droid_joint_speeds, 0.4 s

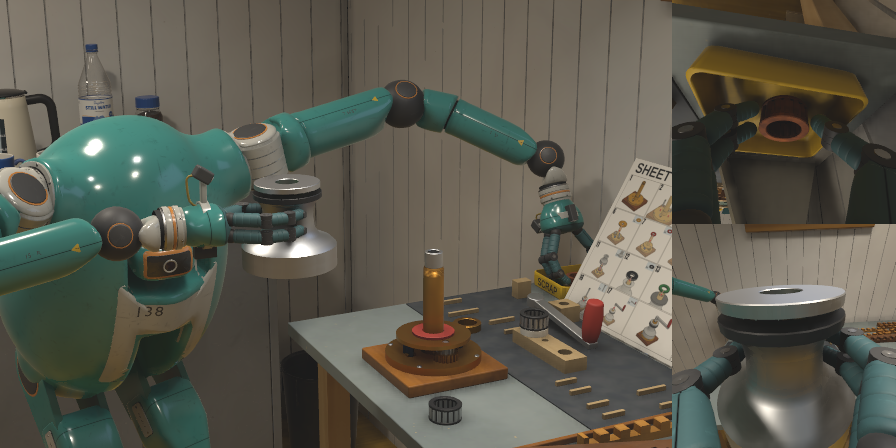R joints 74 77 -37 131 81 -10 100, 480 -23 282, 38 93 -1, 93 -38 1, 64, tips 0 -41 145, 12 40 146, -12 40 146. L joints 111 106 -124 60 -28 51 27, 470 695 25, 43 -11 -90, 26 97 0, 50, tips 0 34 145, 12 -31 145, -12 -34 146. Torso joints 391. Base. Camera 1582 -924 659, -72 65 -26, 67 74 -2

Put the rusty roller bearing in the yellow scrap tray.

[0.00, 0.01, 0.00, 0.00, 0.01, 0.01, 0.00, 0.61, 0.000, 0.000, 0.000, 0.000, 0.000, 0.000, 0.000, 0.000, 0.000, 0.07, 0.05, 0.05, 0.02, -0.14, 0.06, 0.09, 0.55, 0.000, -0.002, 0.003, 0.000, -0.006, 0.003, 0.000, 0.000, 0.000, 0.000, 0.000, 0.000, 0.000]
